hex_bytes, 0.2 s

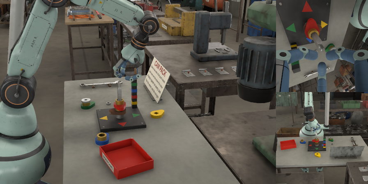R -65 440 1231, -41 90 14, -86 -43 28, 19, tips 0 -18 133, 15 9 132, -15 9 132. Base. Camera 640, 0 38 92, 100 0 0

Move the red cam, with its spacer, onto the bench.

800800800800800800E1A80080080083681F83E7CA81F83E800800800
